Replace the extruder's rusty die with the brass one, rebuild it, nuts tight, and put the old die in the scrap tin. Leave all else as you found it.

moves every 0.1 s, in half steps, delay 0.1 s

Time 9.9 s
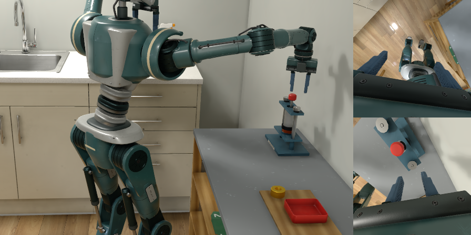C521 R625638693500600500595500470042e574579638 L473595754500600501572500431110e415556799

R507562509
R504574505
R500566500
R498546499503500499500
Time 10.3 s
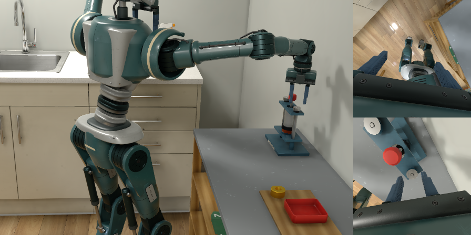C521 R626652694500600499595500470042e575584641 L473595754500600501572500431110e415556799

R500524500
hold
hold
hold
R498500499500500500460
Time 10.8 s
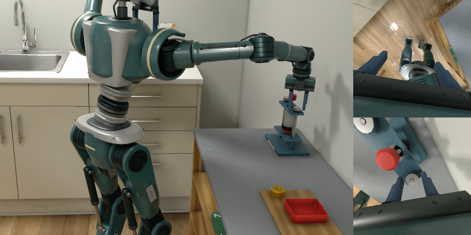C521 R626656694500600501595500470042e575586640 L473595754500600501572500431110e415556799

R498500499500500500460
R501500498500500500463
hold
hold
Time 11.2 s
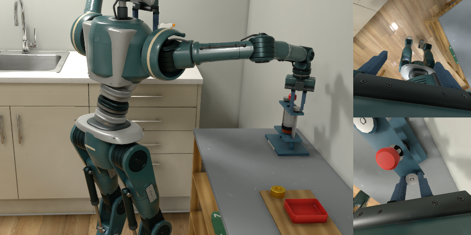C521 R626656694500600501595500470027e575586640 L473595754500600501572500431110e415556799

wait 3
R500500500500474500500
R500500500500428500500
R500500500499394502500
R500500500497384501500
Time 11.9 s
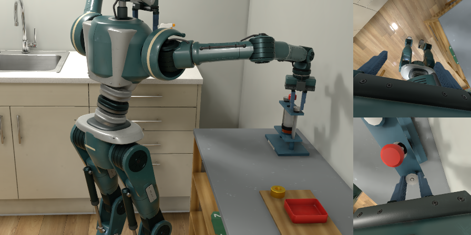C521 R626656694500600501600500505027e575587640 L473595754500600501572500431110e415556799

R498500499500384500500
R498500499500384500500
R500500500499384502500
R500500500499384502500
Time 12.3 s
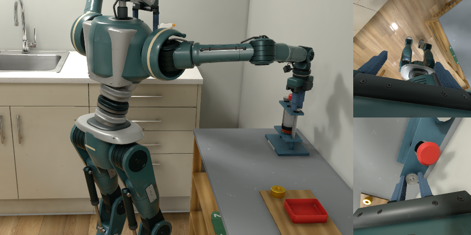C521 R626656694500600501560499580027e575588639 L473595754500600501572500431110e415556799

R500500500497384501500
R498500499497384501500e501498503
R498500499499384502500
R498500499499384502500
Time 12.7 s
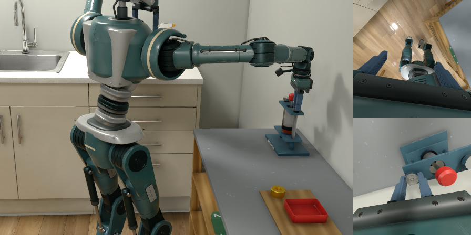C521 R626655694500600501478499598027e575589639 L473595754500600501572500431110e415556799

R498502499497384501500
R498502499497384501500
R498502499497384501500
R498502499499382502500e501498503
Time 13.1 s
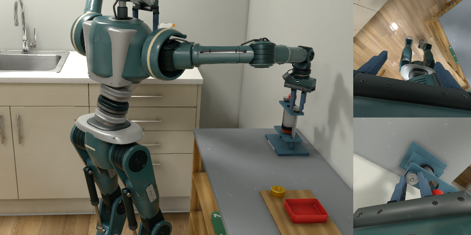C521 R626655694500600500411500546027e575590639 L473595754500600501572500431110e415556799

R498502499499382502500
R498502499499384502500
R498502499499384502500
R498502499499384502500
